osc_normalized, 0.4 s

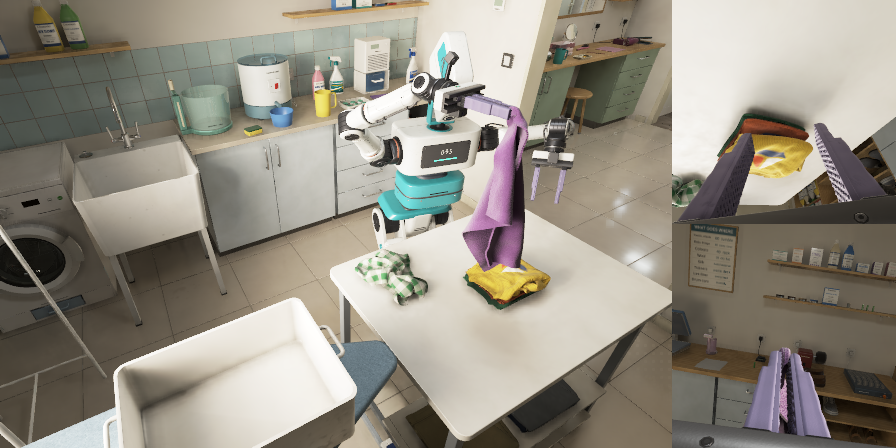R 670 -172 646, 95 32 1, 32 -95 0, 7. L 427 255 203, 47 -32 -82, 64 76 7, 65. Base. Camera 1408 -749 952, -80 19 -57, 25 97 -3

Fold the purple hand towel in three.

[-0.359, -0.014, 0.100, -0.001, 0.007, 0.175, 0.89, 0.000, 0.000, 0.000, 0.000, 0.000, 0.000, -0.01, 0.000, 0.000, 0.000]
